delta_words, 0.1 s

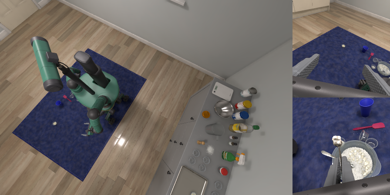R -1056 1782 736, -26 74 -62, -90 6 44, 6. L -647 1361 32, -84 53 5, 7 1 100, 110. Base. Camera 2012, 4 95 29, 100 -4 0

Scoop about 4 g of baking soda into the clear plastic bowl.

R left 7 down 3 away 8 tipaway 2 cw 2 tipright 1 close 6 L right 0 B500500500
